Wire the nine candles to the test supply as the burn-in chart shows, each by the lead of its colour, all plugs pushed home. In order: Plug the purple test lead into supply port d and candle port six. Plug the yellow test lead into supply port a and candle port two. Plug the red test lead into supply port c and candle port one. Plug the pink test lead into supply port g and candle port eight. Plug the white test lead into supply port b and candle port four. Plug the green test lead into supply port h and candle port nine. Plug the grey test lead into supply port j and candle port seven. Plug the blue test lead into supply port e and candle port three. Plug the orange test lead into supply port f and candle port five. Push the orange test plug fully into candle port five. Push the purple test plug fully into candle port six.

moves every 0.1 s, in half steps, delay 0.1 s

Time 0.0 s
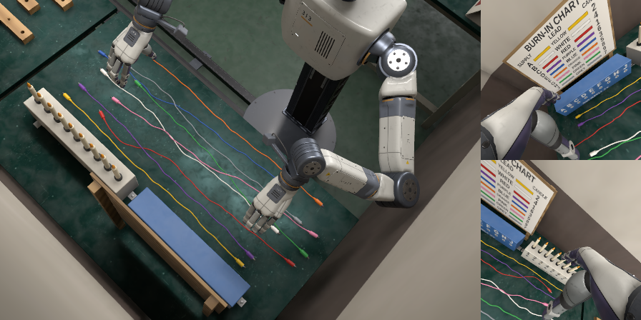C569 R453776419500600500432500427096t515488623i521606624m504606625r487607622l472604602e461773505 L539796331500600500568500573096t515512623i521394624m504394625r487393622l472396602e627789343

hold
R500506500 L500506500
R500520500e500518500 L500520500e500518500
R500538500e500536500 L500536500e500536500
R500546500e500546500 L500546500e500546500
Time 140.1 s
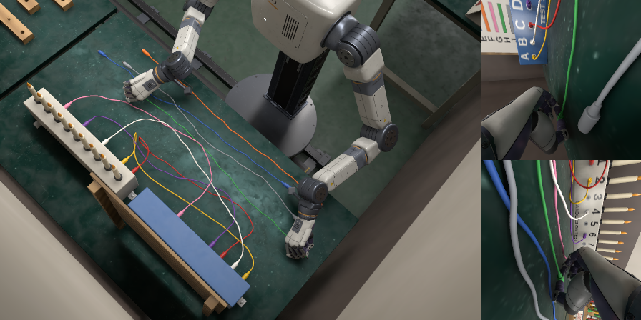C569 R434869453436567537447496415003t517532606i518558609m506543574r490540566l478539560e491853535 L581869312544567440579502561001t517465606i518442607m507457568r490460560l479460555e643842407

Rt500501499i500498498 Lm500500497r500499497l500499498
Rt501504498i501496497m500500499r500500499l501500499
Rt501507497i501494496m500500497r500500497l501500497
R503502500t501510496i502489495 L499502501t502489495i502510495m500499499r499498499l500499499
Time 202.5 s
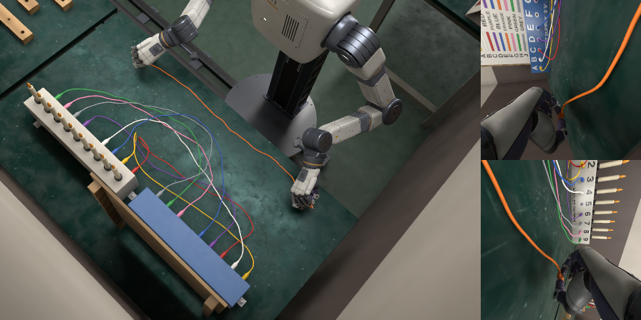C569 R438860481437569536450499414001t517534606i518557608m507544566r490540559l479540554e503849560 L584860350544566439581501559001t518464606i519442608m506455563r490459557l479459552e651847432

R475488419499460496500t501512494i502488493m500501498 L393488491501540499500
R474490420499460496500t502513493i503487492m500501498r500501499l500501499 L393490491500542500500r500498499
R475490419502458496500t501514492i501486490l500501499 L391490490500542500500
R475490419502458496500t502515492i499486490r499501499 L394490490501542499500
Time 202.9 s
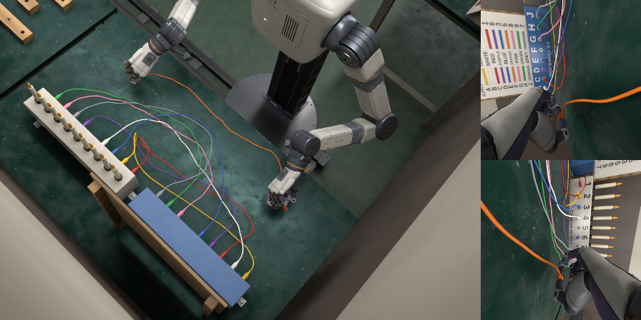C569 R433858464431570518475501403001t517535606i523556608m507545563r490541557l478541552e490846554 L562857347526566429594499534001t518464606i518442608m506455563r490458556l478458551e645846418

R475490419500458497500r499501499 L391490490501542499500
R474490420501460499500r500502499 L391490490501542499500
R474490420500460500500 L394490490500542500500
R474490417500458500500 L391490490500542500500
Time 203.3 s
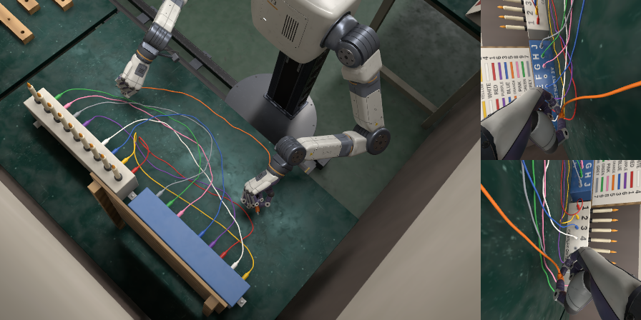C569 R428856447430571500503503400002t517534606i518557609m507545562r490542556l478542551e476841547 L540855345507566425600497506001t518464606i518442608m506455563r490457556l478458551e635844404

R475492419501458501500 L393490491501542499500
R475490419501458501500 L391490490501542499500
R475492419500458503500 L393490488503542500500
R471494420500458503500 L399494486503542500500
